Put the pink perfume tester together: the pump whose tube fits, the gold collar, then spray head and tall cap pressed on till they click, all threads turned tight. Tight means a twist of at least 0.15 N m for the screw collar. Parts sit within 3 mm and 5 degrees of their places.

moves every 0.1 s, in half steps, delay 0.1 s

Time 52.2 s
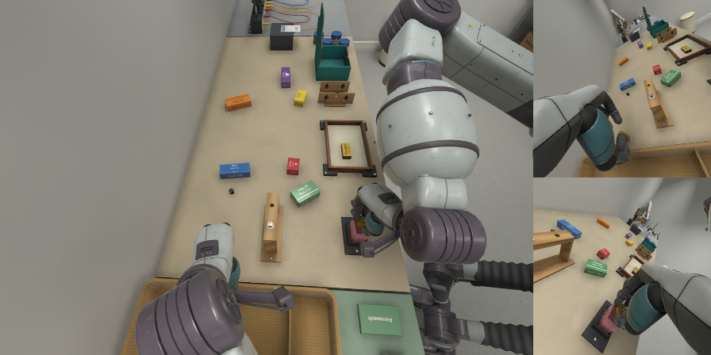C556 R554647318503600504502496600016t521538653i534572655m509576654e576569392 L475629286500600500526500403012t524465633i526420635m509445593e538622178

R503506504500614498500
R503504504500616498500e511510527
R503506504498616498500e521506541
R502506502498614498500
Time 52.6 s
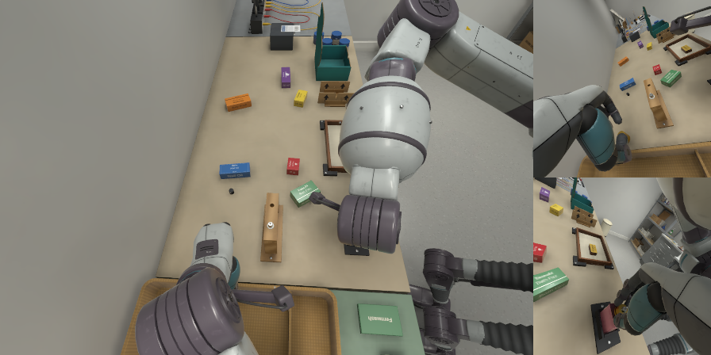C556 R554648318504600501569496572016t521537653i534571655m509576654e576570394 L475629286500600500526500403012t524465633i526420635m509445593e538622178

R502504502496614499500e545506573
R502504502496616499500
R502506502496616499500e568500588
R502504502496616501500
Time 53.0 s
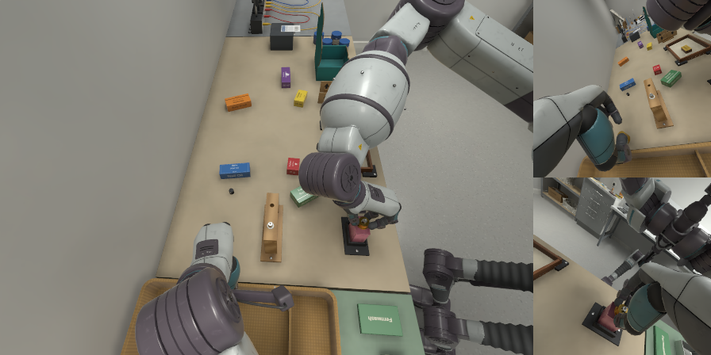C556 R555648318503600497599497485016t521537653i534571655m509576654e585570407 L475629286500600500526500403012t524465633i526420635m509445593e538622178

R502504502496614503500e590482584
R502504500496614503500
R500504500496616503500
R500504502496606503500e594436537
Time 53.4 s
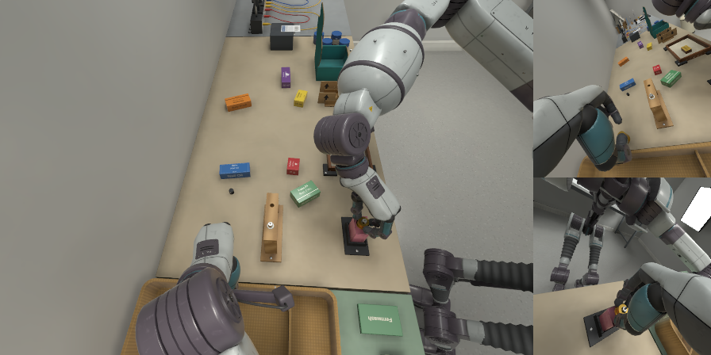C556 R555648318499600496554497416016t520537653i534571655m509576654e603565423 L475629286500600500526500403012t524465633i526420635m509445593e538622178

R500504502496590503500
R498504502498580502500t503510498i498495498e565412489
R498504502498566502500e547436488
R500504502499550504500e531474501
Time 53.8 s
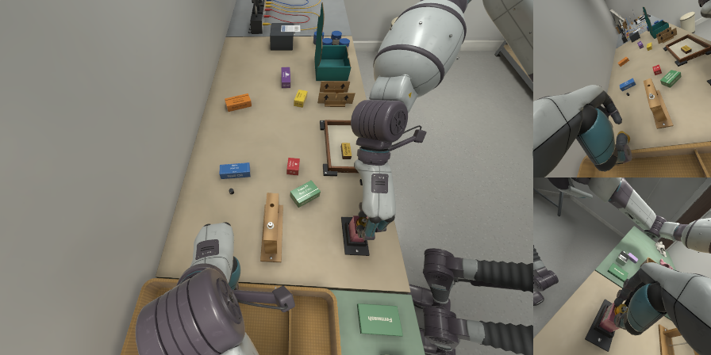C556 R555648317497600497486497401016t521538653i534572655m509577654e619548426 L475629286500600500526500403012t524465633i526420635m509445593e538622178

R500504502499534504500e518500509
R500504502500518502500e507504507
hold
hold
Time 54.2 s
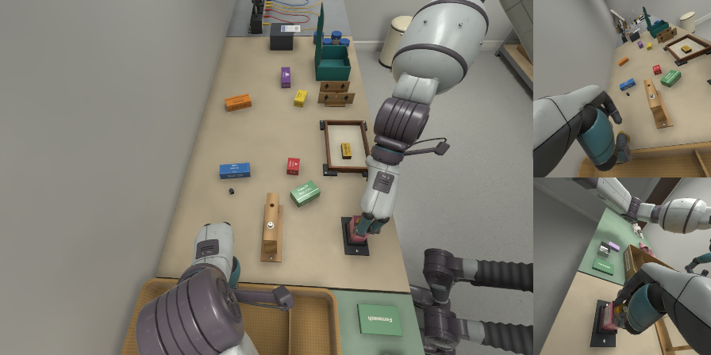C556 R555648317495600498459496409016t522538653i534573655m509577654e624545426 L475629286500600500526500403012t524465633i526420635m509445593e538622178

hold
R498502502t501506499i499496499m500496499
R498498502t500501500i500499500m500499500e502512510
Rt500499500i500501500m500501500e500520514
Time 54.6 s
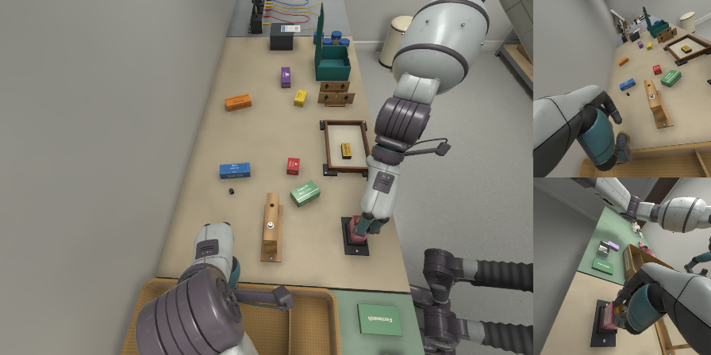C556 R555648317495600498459496409017t522538654i534573655m509577654e624545427 L475629286500600500526500403012t524465633i526420635m509445593e538622178

R500500500500496502500
R498500500502478500500t500499500i500501500m500501500
R498502498504458497500i500501500m500501500
R496504501503440495500t500496500i500504500m500504500
